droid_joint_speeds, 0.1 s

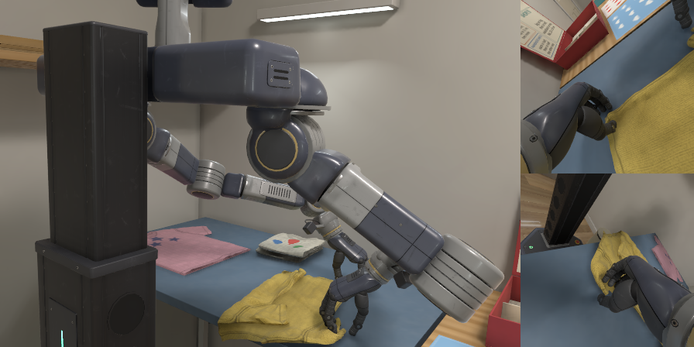R joints 72 57 -104 93 96 -81 -103, 335 -205 17, 6 8 -100, -53 85 3, 24, tips 15 27 125, 21 66 125, 4 66 125, -13 67 122, -28 69 110. L joints 0 63 -79 44 90 -47 -49, 558 -106 16, 4 -1 -100, -18 98 -2, 25, tips 15 -27 124, 21 -66 125, 4 -69 125, -13 -65 121, -28 -67 109. Torso joints 581. Base. Camera -479 -601 484, 78 61 -16, 62 -78 4

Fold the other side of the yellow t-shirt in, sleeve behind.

[0.00, 0.00, 0.00, 0.00, 0.00, 0.00, 0.00, 0.82, 0.000, 0.050, -0.010, 0.000, -0.032, -0.001, 0.000, -0.015, -0.005, 0.000, 0.000, 0.000, 0.000, 0.000, 0.000, 0.01, -0.01, 0.01, -0.01, 0.01, -0.01, -0.04, 0.79, 0.000, 0.000, 0.000, 0.000, 0.000, 0.000, 0.000, 0.000, 0.000, 0.000, 0.000, 0.000, 0.000, 0.000, 0.000, 0.000, 0.000, 0.000, 0.00]
